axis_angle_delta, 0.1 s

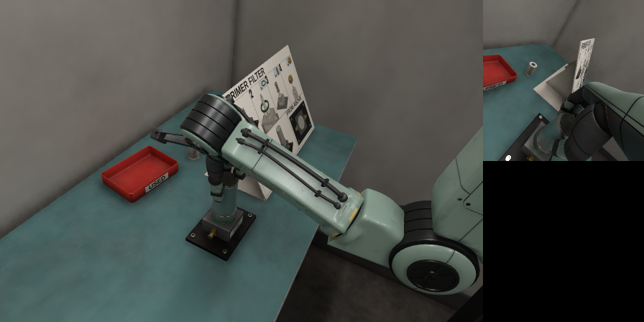R 450 -171 144, 0 0 -100, -11 -99 0, 43, tips 20 25 149, 31 86 150, 8 88 149, -14 49 72. Camera 326 337 636, 14 -77 -63, -96 -25 9

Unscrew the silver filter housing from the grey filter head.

position: 0.0 0.0 0.1; rotation: 0.00 0.00 1.00 2.2; gripper: 2.8; thumb: 0.4 4.2 -1.5; index: -0.3 -2.3 -0.6; middle: -0.1 -2.3 -0.8; ring: 0.0 0.1 -0.2
